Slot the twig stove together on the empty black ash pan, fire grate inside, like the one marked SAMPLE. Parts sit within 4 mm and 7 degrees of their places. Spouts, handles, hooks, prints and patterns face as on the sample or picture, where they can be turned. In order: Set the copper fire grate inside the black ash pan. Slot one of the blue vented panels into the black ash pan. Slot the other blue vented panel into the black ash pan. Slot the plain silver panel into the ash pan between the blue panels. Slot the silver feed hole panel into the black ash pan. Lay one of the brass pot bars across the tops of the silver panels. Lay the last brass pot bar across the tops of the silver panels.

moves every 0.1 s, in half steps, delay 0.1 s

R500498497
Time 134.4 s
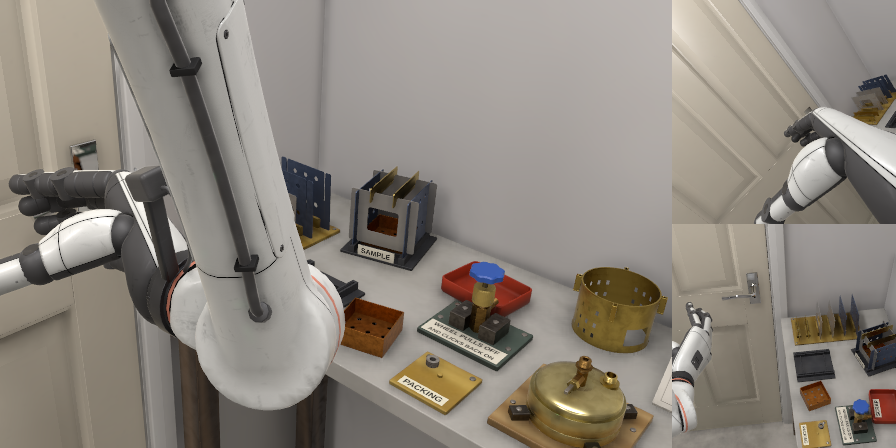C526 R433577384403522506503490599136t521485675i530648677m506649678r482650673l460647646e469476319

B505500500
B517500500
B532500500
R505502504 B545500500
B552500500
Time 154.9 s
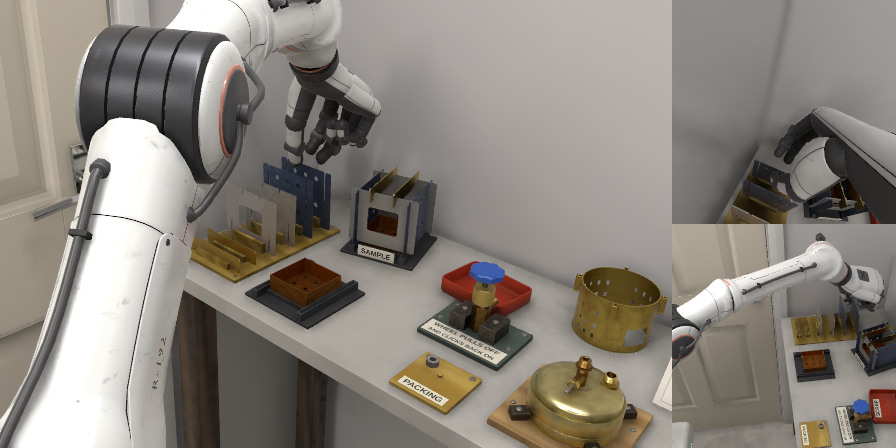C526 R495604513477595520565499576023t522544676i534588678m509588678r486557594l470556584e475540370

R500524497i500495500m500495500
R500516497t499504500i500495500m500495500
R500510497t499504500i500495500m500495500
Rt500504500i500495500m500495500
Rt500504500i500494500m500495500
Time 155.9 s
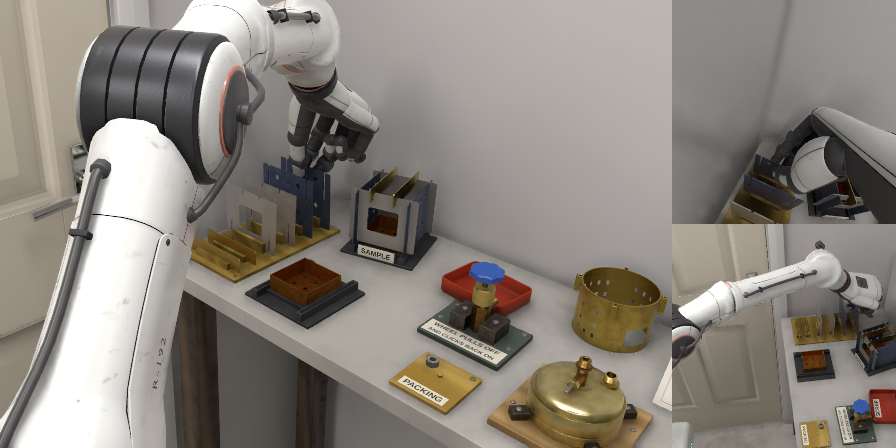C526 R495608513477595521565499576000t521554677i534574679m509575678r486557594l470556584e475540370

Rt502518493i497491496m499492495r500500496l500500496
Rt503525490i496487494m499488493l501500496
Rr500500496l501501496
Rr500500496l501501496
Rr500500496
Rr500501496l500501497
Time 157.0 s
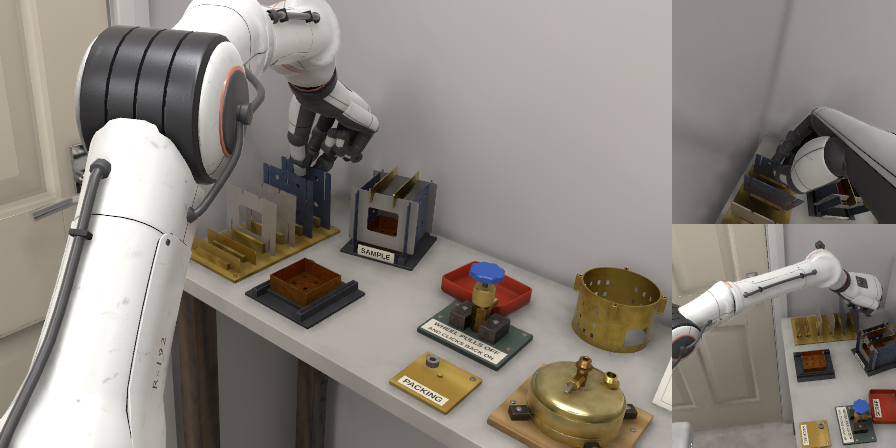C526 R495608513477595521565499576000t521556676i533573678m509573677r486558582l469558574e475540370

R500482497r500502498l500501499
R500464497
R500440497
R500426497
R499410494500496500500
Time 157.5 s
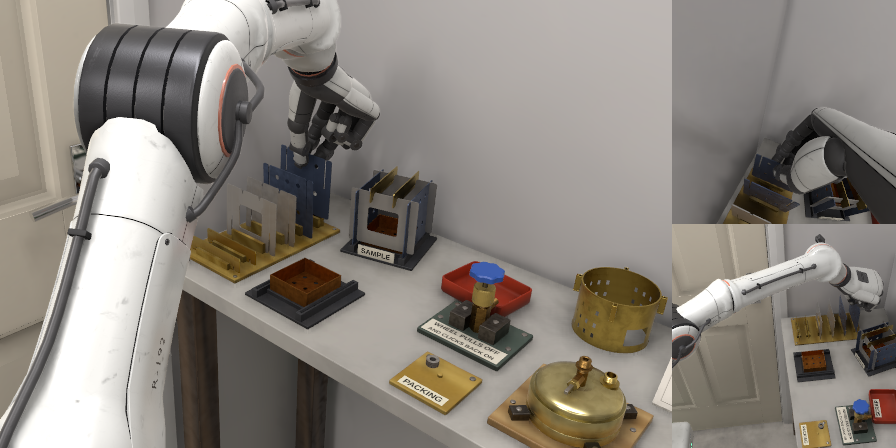C526 R495599513477595521565499576000t521556676i533573678m509573677r486560580l469559573e474540369

R498402490500492500500
R498410480500482497500
R497430469500470497500
R497454463501466498500
R495472462500464500500
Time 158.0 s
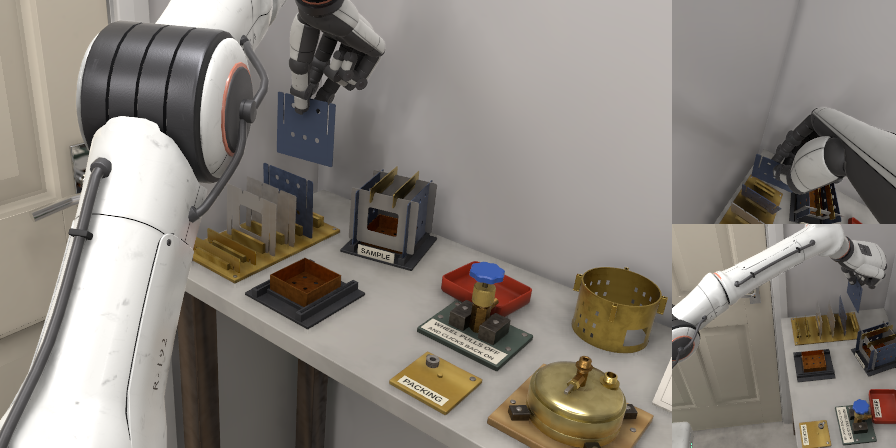C526 R495578508476596517551498586000t521556676i533573678m509573677r486560580l469559572e476538366

R495486462500464500500
R498492462501464498500
R496498461501464498500
R495502462500466500500
R495506462500466500500
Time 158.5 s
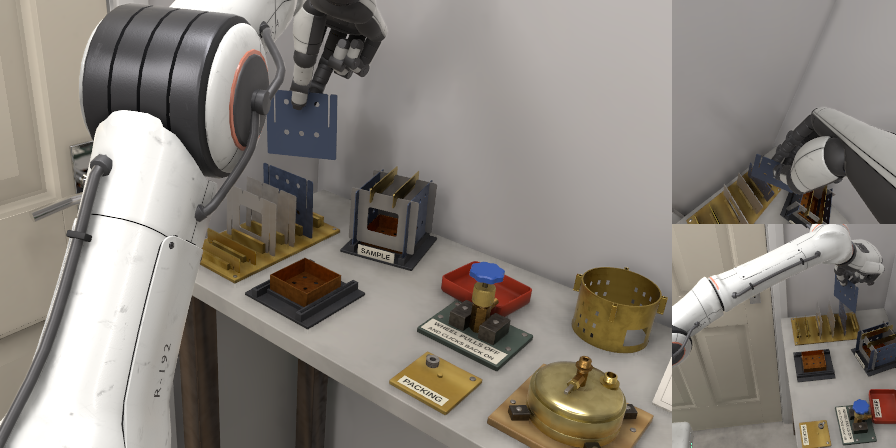C526 R493576498474596509520497598000t521556676i533573678m509573677r486560580l469559573e479535361

R495508462500464500500
R494512461498464499500
R495512462498464499500
R495510462500466500500
R495512462500466500500
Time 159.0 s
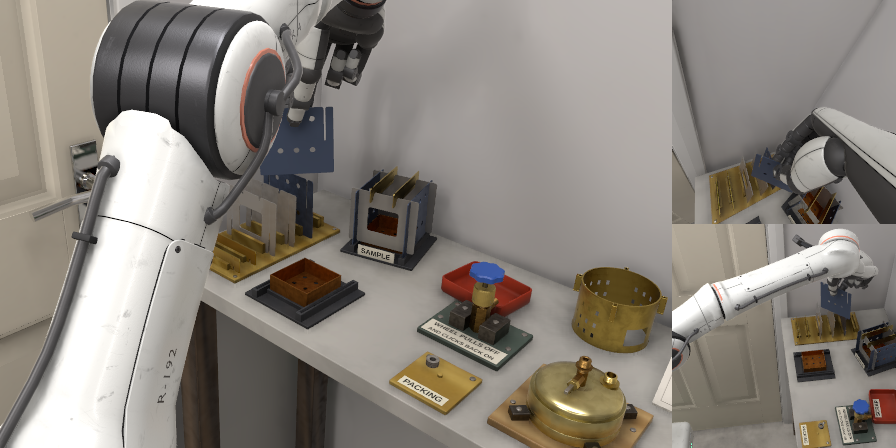C526 R492579488475597500486496599000t521556676i533573678m509573677r486560580l469559573e482535360

R495512459498464499500
R494514461498464499500
R494514461498464499500
R495516462498464499500
R495520462497466497500
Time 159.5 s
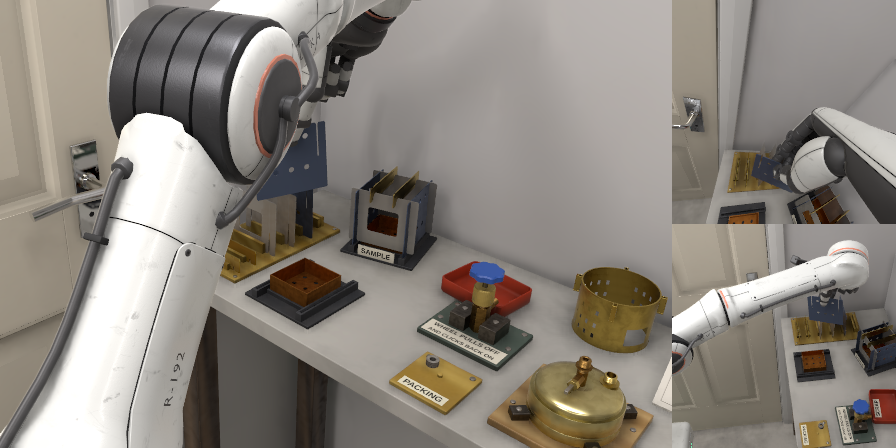C526 R490583478479597493454496589000t521556676i533573678m509573677r486560580l469559572e484536360

R494526461497466497500
R492534462498466499500
R494544464498468499500
R496554471496474499500
R497558479496482499500
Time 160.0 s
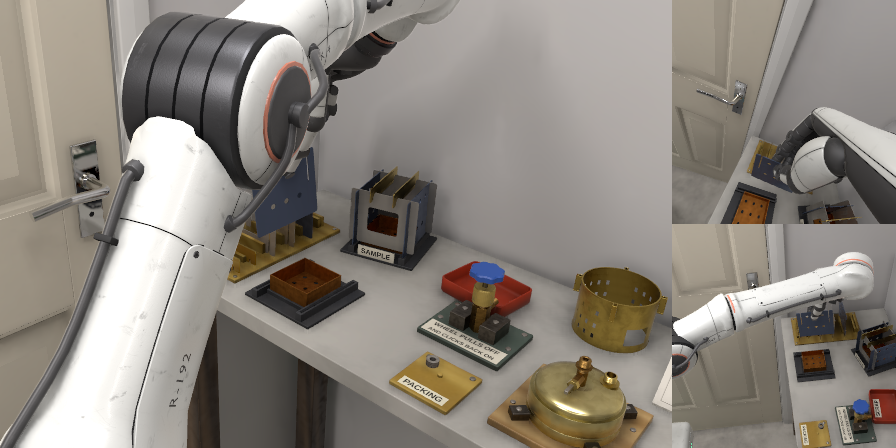C526 R489592468484598487429498571000t521556676i533573678m509573677r486560580l469559573e485537362

R497550487497490500500t502524491i498489496r499501499
R498534493
R499516494500498500500
hold
hold
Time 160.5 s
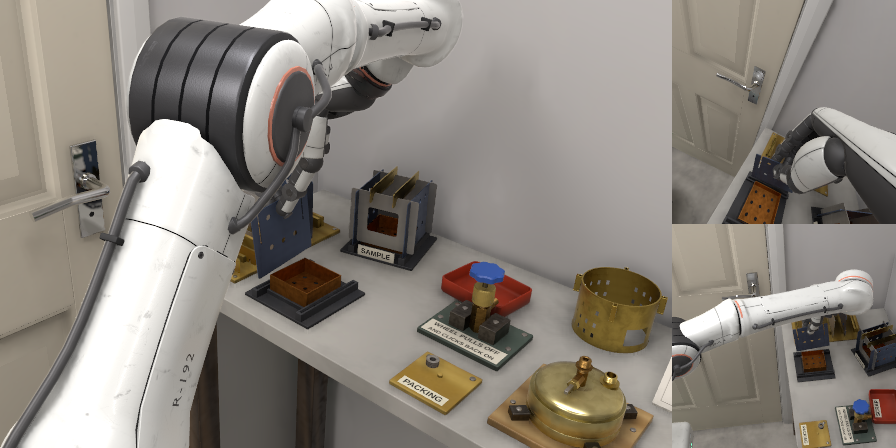C526 R488603466486598485424499565000t521557676i534573678m509573677r485560579l469559572e486537363

R501500498500502500500
R501504498499502502500
R503506497499502502500
R503506497499502502500
hold
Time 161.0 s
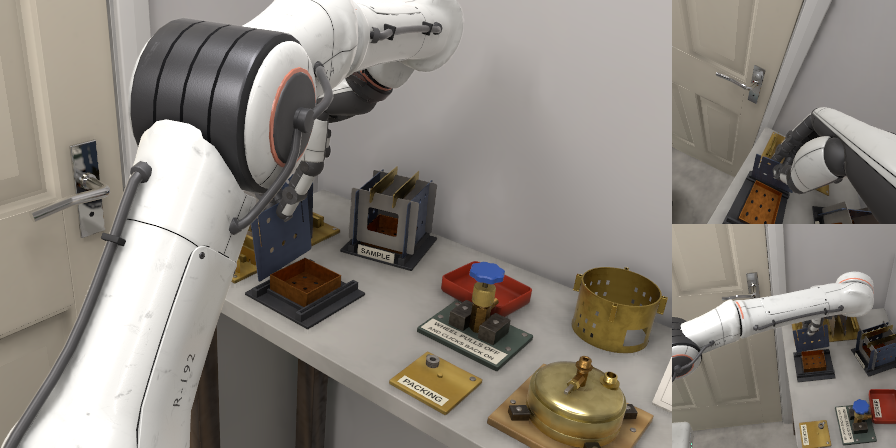C526 R488604466485598484425499566000t521557676i534573678m509573677r485560579l469559572e486538363

R500500497
hold
hold
hold
R501498498
R500502497
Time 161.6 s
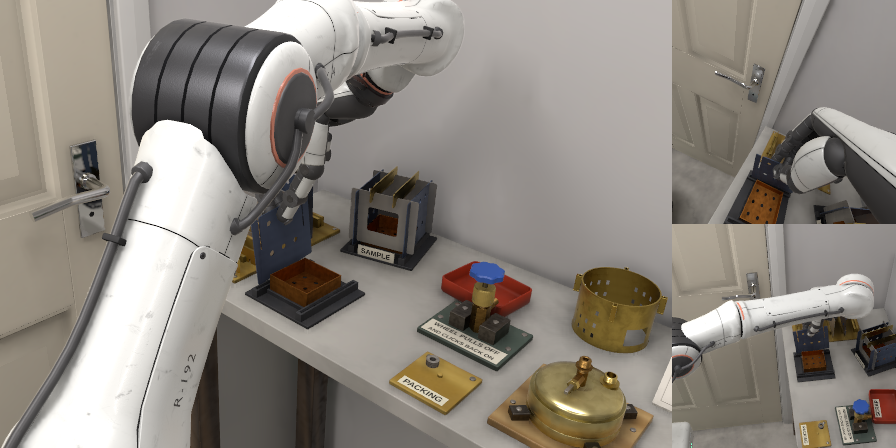C526 R488605466484597484425499567000t521557676i534573678m509573677r485560579l469559572e486538363

R500504497
R500504497
R498504496
R498504493
R498502496499500502500
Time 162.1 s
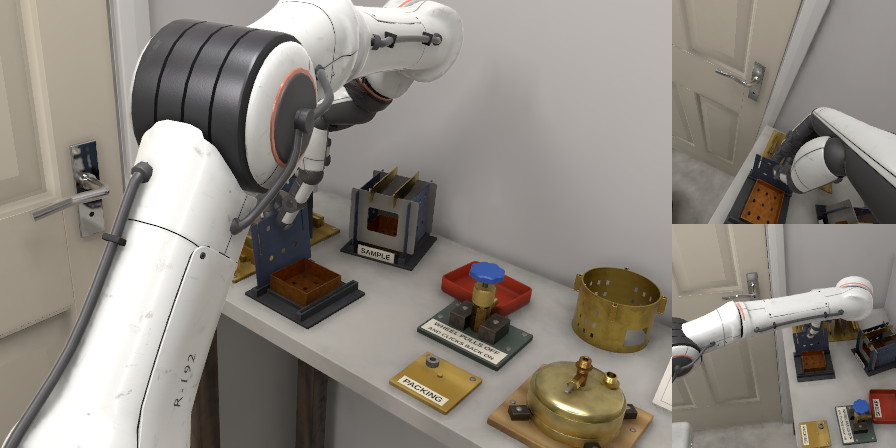C526 R488607465484597484425499567000t521557676i534573678m509573677r485560579l469559572e486538363

R503502500496500505500
R506502505495500506500
R506504505492500506500
R506502502493502505500
R506504502496502505500
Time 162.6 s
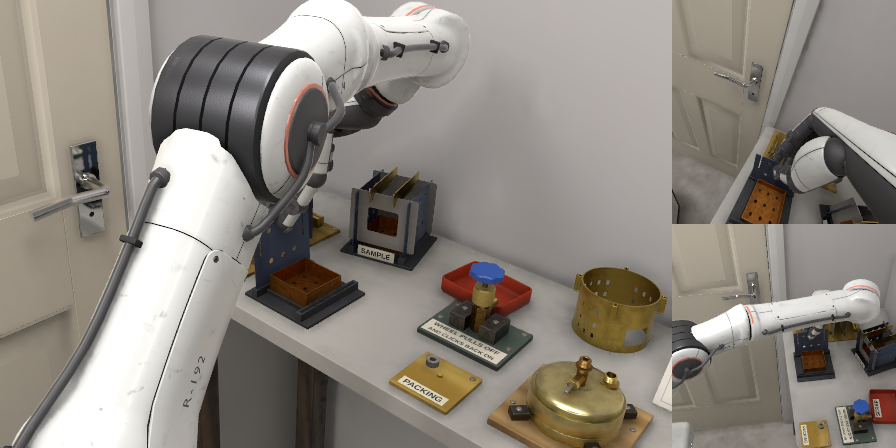C526 R489608466480596479426499567000t521557676i534573678m509573677r485560579l469559572e488542367

R504502501497500503500
R503506500
R500502500
hold
R500498497
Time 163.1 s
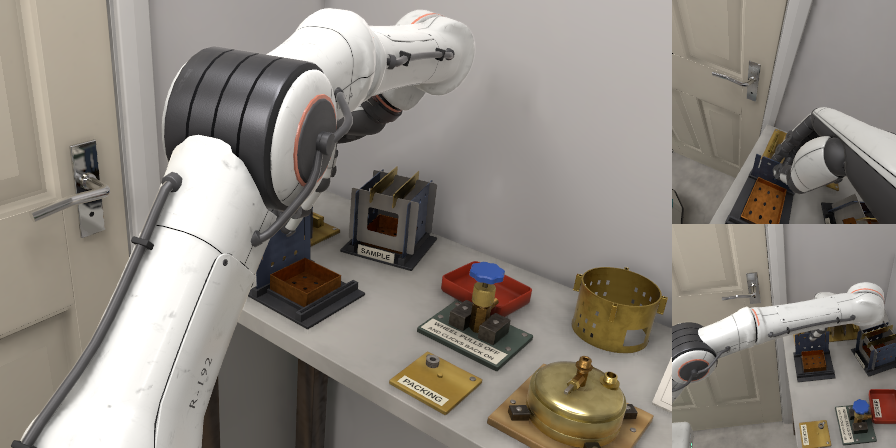C526 R490609467478595478426499567000t521557676i534573678m509573677r485560579l469559572e489544369

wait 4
R500500497
hold
hold
Rt501512496i498494498m499494498
Rt499500500i500499500m500499500
Rt500499500i500501500m500501500
Rt500499500i500502500m500502500
Rt500499499i500504500m500502499
Rt500498500m500503500
Rt500493500i500509500m500508500r500500504l501498503
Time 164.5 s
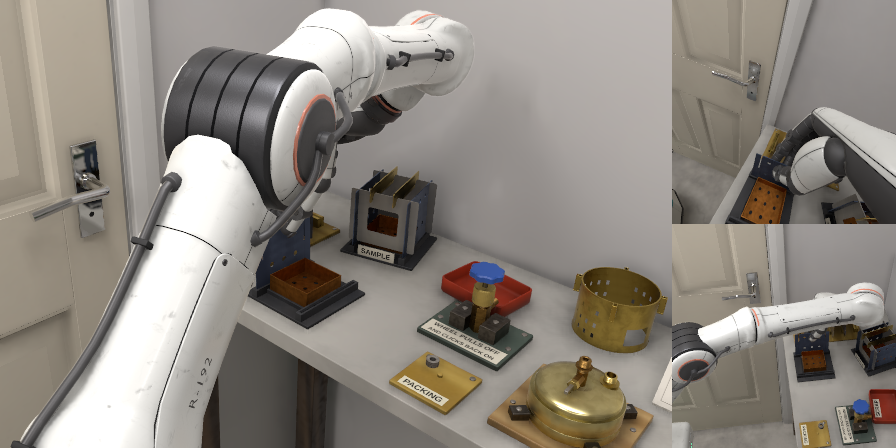C526 R489610467478595478426499567002t521554676i534577678m509576677r485560579l469559572e489543369

Ri500507500r500498505l500498504
Rt500497500r500497510l501497508
Rl500499505
Rr500500505l501500503
Rr500500503l501500502
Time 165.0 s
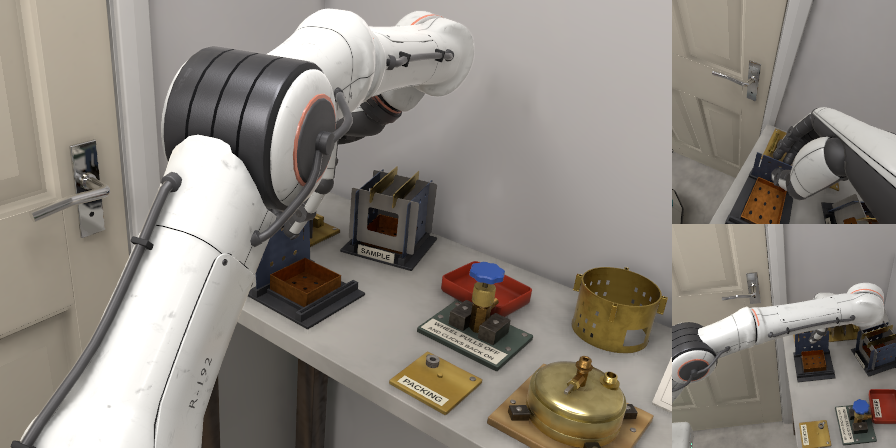C526 R489610467478595478426499567014t521549676i534584678m509584678r486558590l469557580e489543369

Rr500500503l501500502
Rr500500503l500500502
Rr500500503l500500502
R500488497t500494500i500506499m500506500
R500470497t500491500i500509499m500509500
R500446500500504500500i500508500l501499501
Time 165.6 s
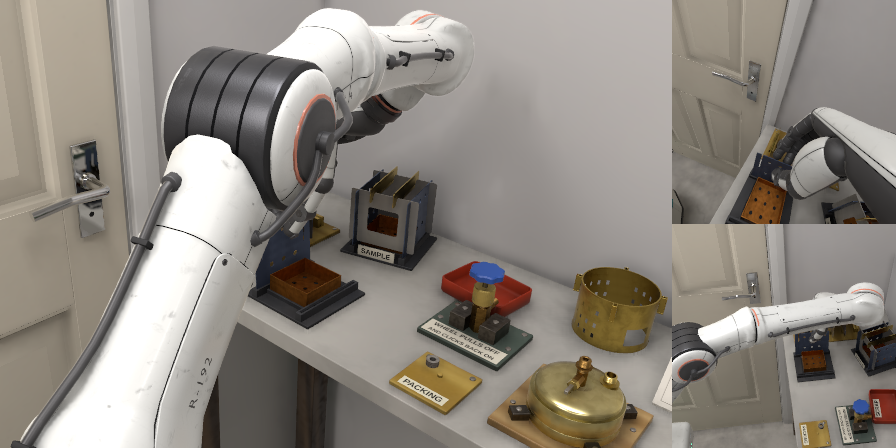C526 R489608467478595478426499567019t521546676i534587678m509587678r486558594l469556583e489543368

R502422504500508500500
R501420511499516502500
R499434520500528503500
R502456525500534503500t500500501
R502468525500536503500
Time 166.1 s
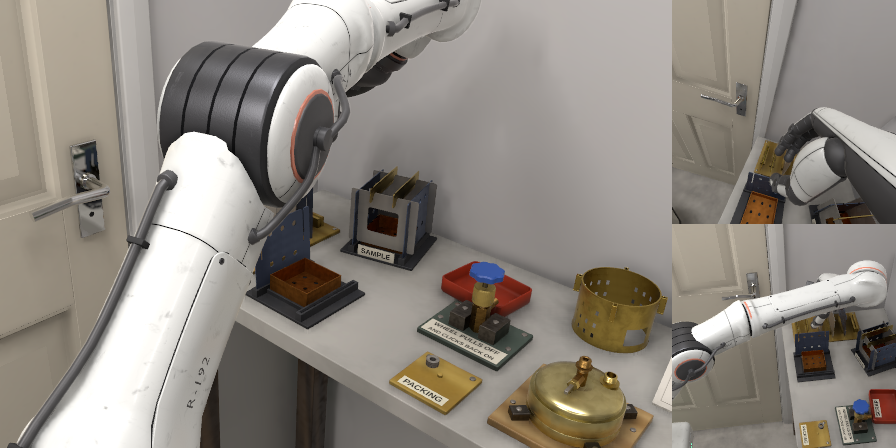C526 R489590471474595481438498578032t521540676i534593678m509593678r486557594l470555584e488541366

R501480527500536503500
R499486526502536501500
R501490527502538501500
R501492527502538501500
R501496527502536501500
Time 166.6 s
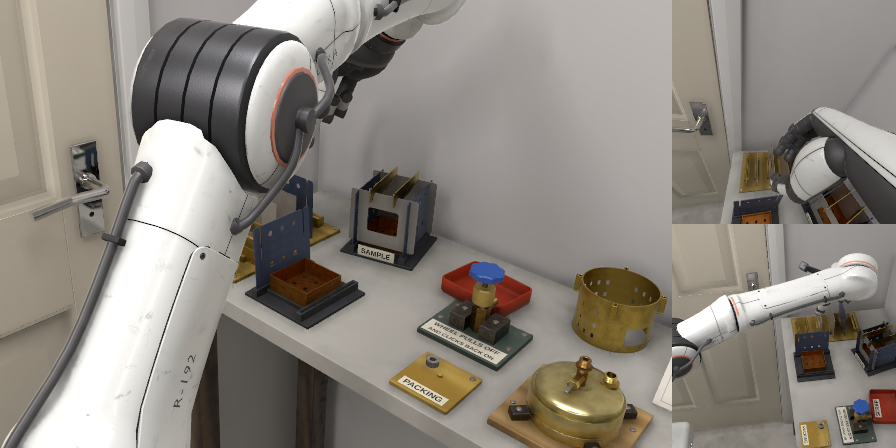C526 R489586480466594490468498595031t521540677i534593678m509593678r486557594l470555584e485536361

R499498526502536501500
R499498526502538501500
R499498526502538501500
R499498526502536501500
R498500527502536501500
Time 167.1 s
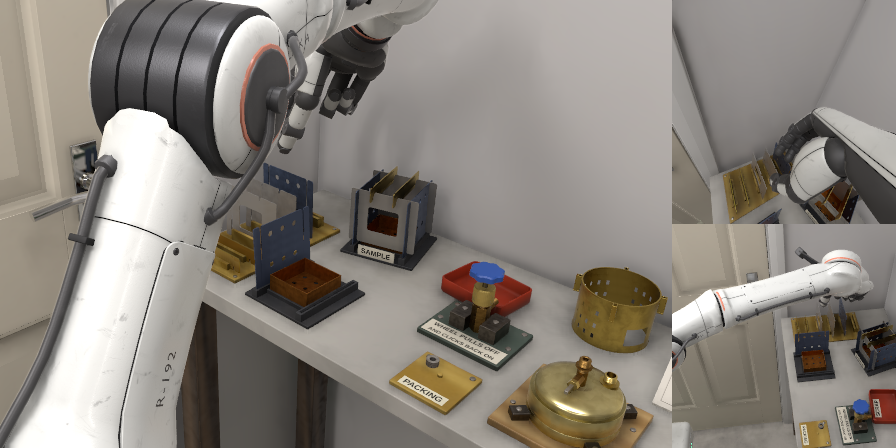C526 R489585488463593502502498600031t521540677i534593678m509593678r486557594l470555584e481532356

R498500527502538501500
R499502526500538500500
R498504524500538500500
R497508526500536500500
R498514527500536500500
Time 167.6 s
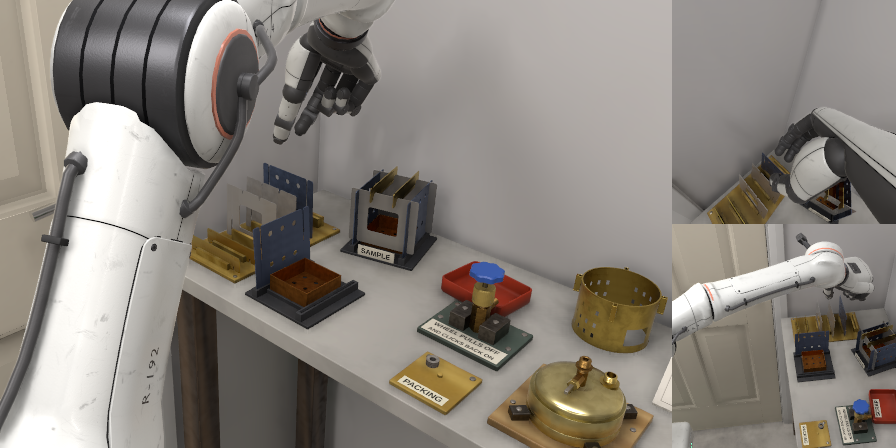C526 R489586496464592515536499593031t521540677i534593678m509593678r486557594l470555584e476531355

R498522527500538500500
R498534524502536501500
R496546520503530500500
R498550514501520498500
R498542506500510500500
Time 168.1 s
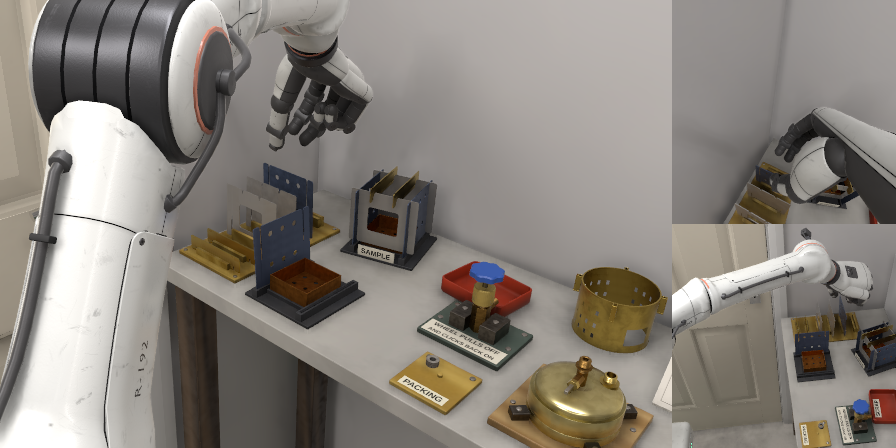C526 R489594504469591526563499578031t521540677i534593678m509593678r486557594l470555584e473532358

R500528500500504500500
R500512497
hold
hold
hold
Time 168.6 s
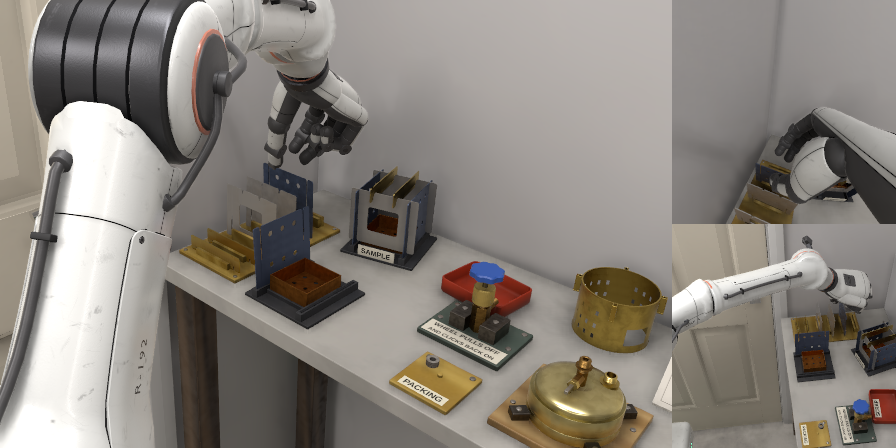C526 R489600505469591527565499576031t521540677i534593678m509593678r486557594l470555584e473532358

R500510497t500506500i500494500m500495500
R500522497
R500528497t500506500i500494500m500495500
R501526498t500506500i500494500m500495500
R501524498t500505500i500494500m500495500
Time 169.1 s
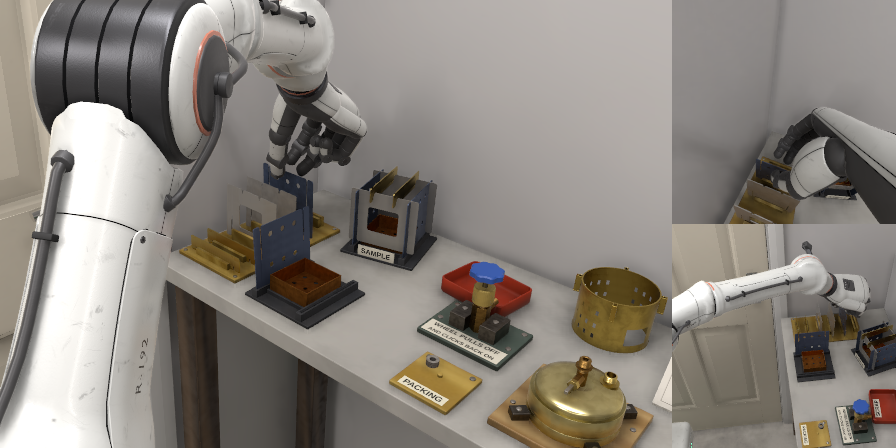C526 R489605505469591527565500576018t521547677i534586678m509587678r486557594l470555584e473533359

R500520497t500505500i500494500m500495500
R500510497t500506500i500494500m500495500
Rt500506500i500494500m500495500
Rt500506500i500493500m500495500
Rt500505499m500495500
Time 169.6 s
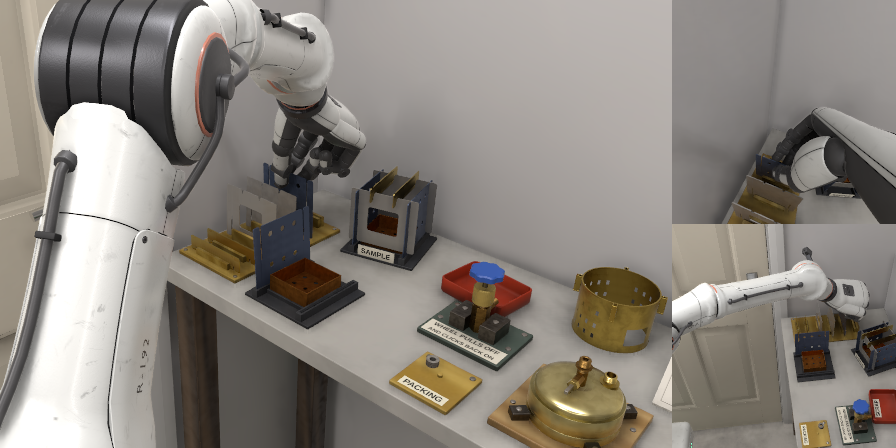C526 R489609505469591527565500576001t521556677i534576679m509579678r486557594l470555584e473533359

Rt500501499i499498499m500495500
Rt500507498i499495498m500499499r500500499
Rt501517494i498491496m500496496r500500496l501501497
R500498497t503527490i497487495m499492495l501501496
Rt503527489i496486494m499490494r500500496
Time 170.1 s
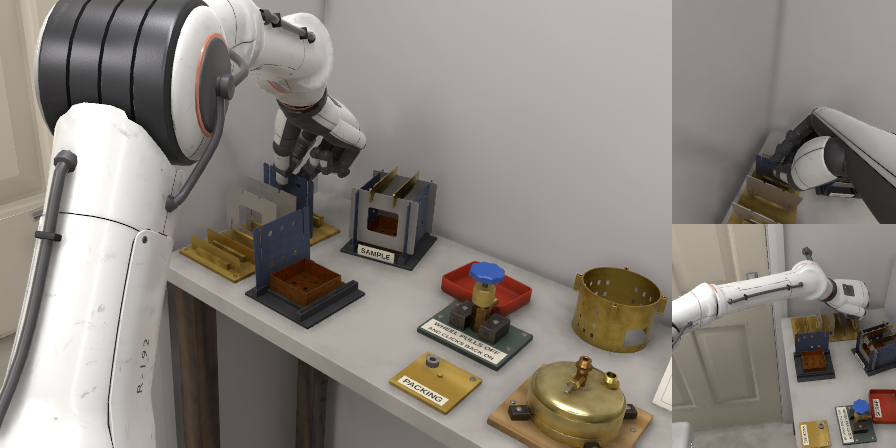C526 R489609505469591527565500576000t521558676i535575678m509576677r486557591l470556582e473533359

Rm499490495r500500496l501501496
Rr500500496
Rr500501496l501501497
R500494497r500501496l500501497
R500480497
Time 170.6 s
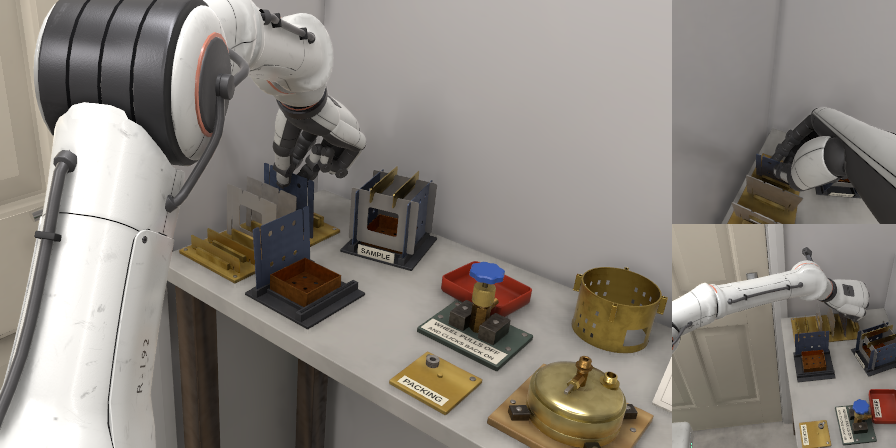C526 R489609505469591527565500576000t521558676i534575678m508576677r486558586l470558577e473533359

R501462498r500501496l500501497
R503438497
R502422491500496500500r500501497l500501497
R504410483501486498500
R509410471500476497500r499502498
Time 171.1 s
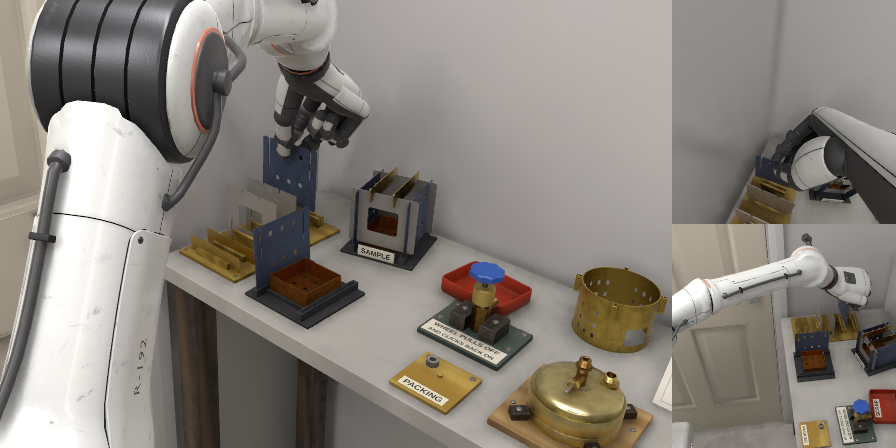C526 R489592504469591526562499579000t521558676i534574678m508576677r486559581l469559573e473531356

R512426463498468499500
R513448459500464500500
R515466457500462500500
R515474457501462498500
R515482457500464497500
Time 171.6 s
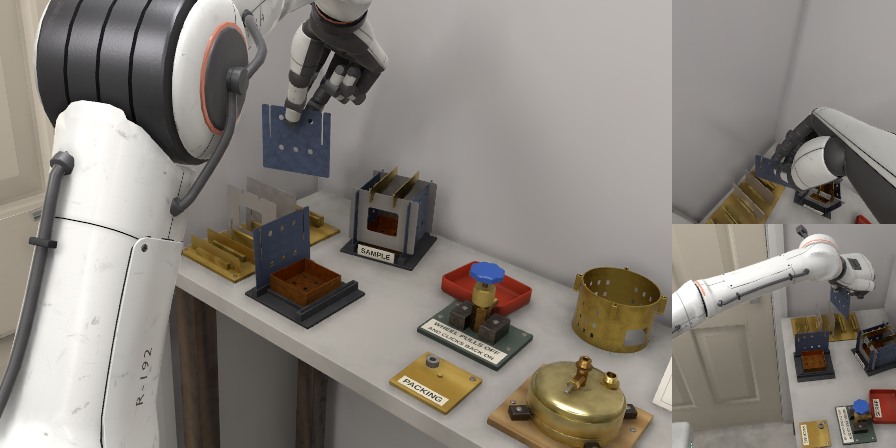C526 R493579493465592515534498594000t521558676i534574678m508576677r486560580l469559572e477529352

R515488457498464499500
R515490457500462500500
R515494457500462500500
R513494456498464499500
R513496456498464499500
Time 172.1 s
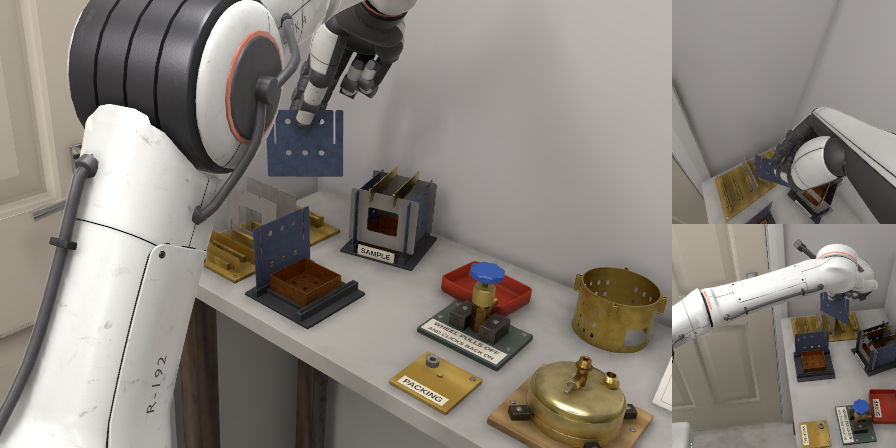C526 R496577481465593502500497600000t521558676i534574678m508576677r486560580l469559572e482530352

R512498458498464499500
R512500458498464499500
R512498458498464499500
R513500456498464499500
R513506456497464500500
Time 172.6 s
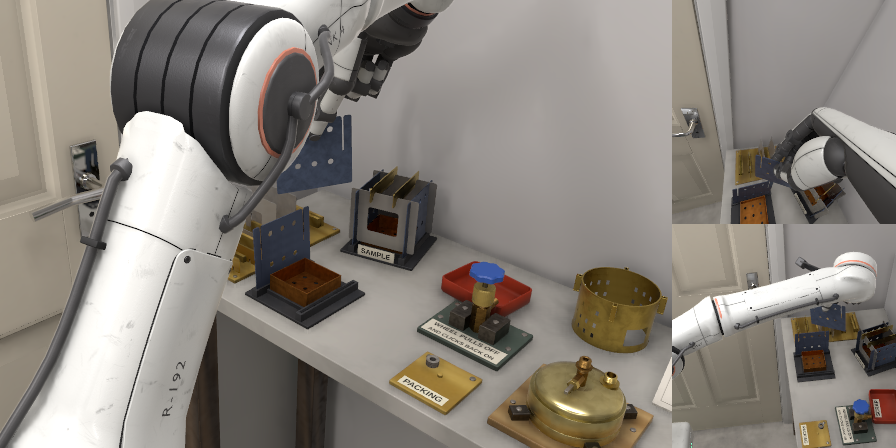C526 R499577469468595491467498594000t521558676i534574678m508576677r486560580l469559572e487533355

R512510458497462500500
R512518458498462499500
R512524458497464497500
R511536459497466497500
R509548464496468499500
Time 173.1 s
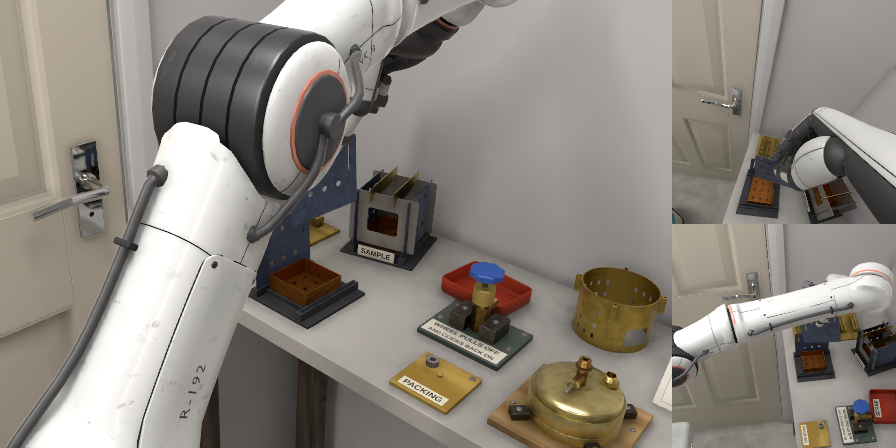C526 R503583458476595482437499578000t521558676i534574678m508576677r486560580l469559572e491537359

R507558470496476499500
R505560478497484500500
R504558485497490500500
R502554491
R501544496500498500500
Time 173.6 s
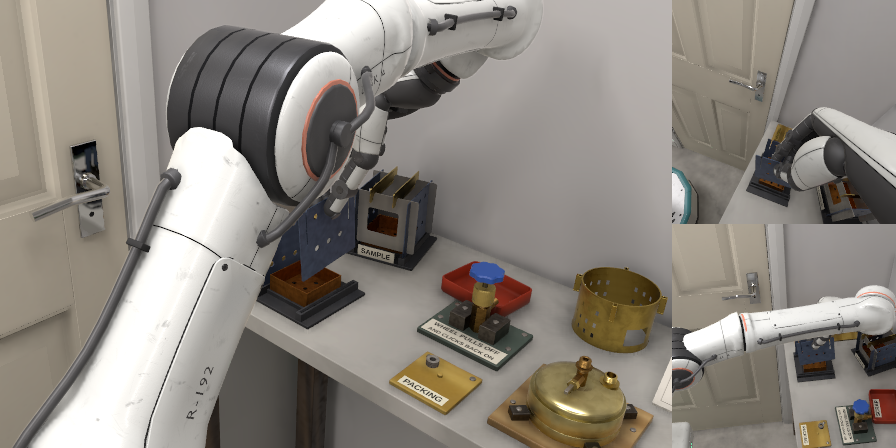C526 R504599453479595476427501569000t521558676i534574678m508576677r486560580l469559572e493538360

R500532497
R500516497
hold
hold
hold
hold
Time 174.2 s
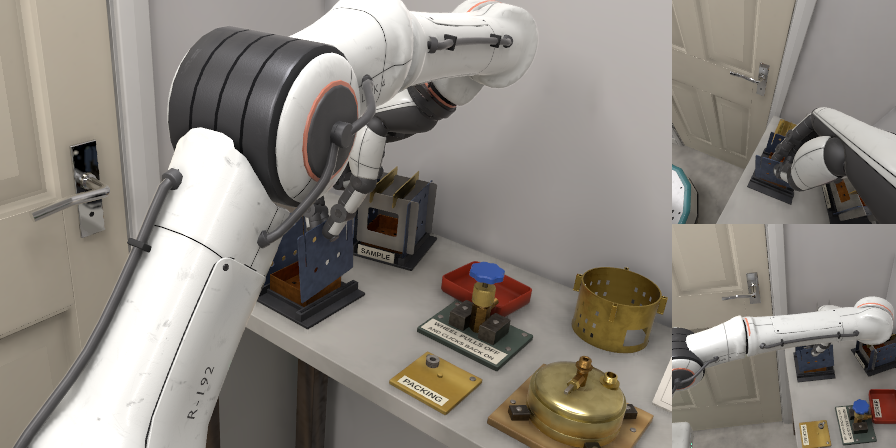C526 R504603453479595477427501568000t521558676i534574678m508576677r486560580l469559572e493538360

R500502497498502499500
R501504496
R501504496500502497500
R501504496498504496500
hold
hold
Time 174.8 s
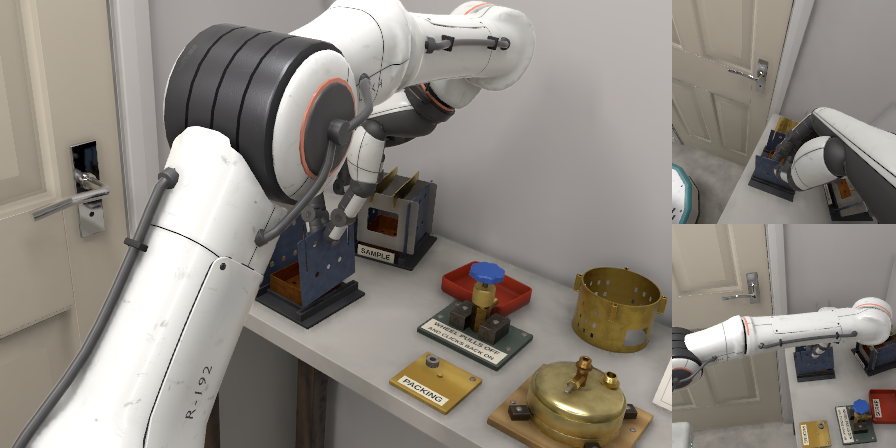C526 R504605452481595475429504570000t521558676i534574678m508576677r486560580l469559572e492538360

hold
hold
hold
R500500497
R500504497
R498504496
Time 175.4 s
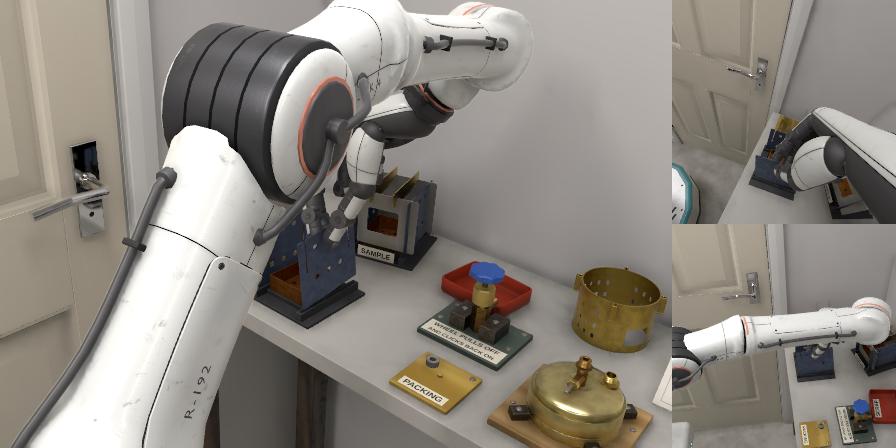C526 R504606452481595475429504570000t521558676i534574678m508576677r486560580l469559572e492538360

R498504496
R498504496
R498502496
R501502498497500503500
R503502503495500506500
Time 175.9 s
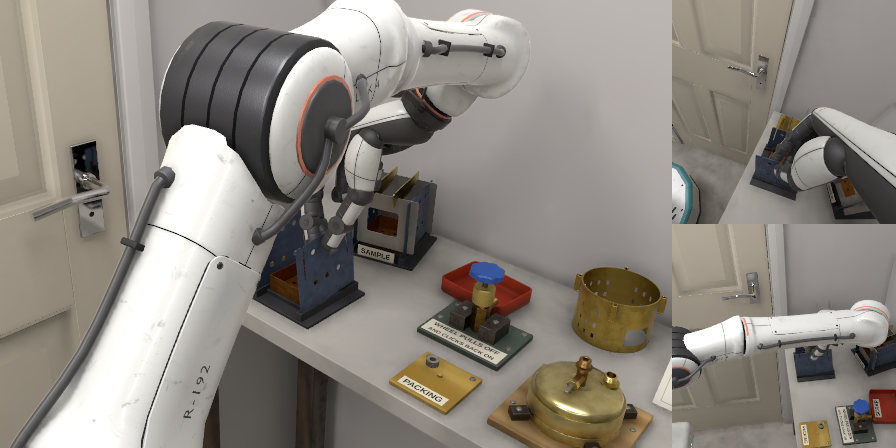C526 R504607452480595475429503570000t521558676i534574678m508576677r486560580l469559572e492538360

R506504505493500505500
R506504502493500505500
R506504502495500506500t504525490i496485494m500491496r500501499
R506504502496500505500
R502504501
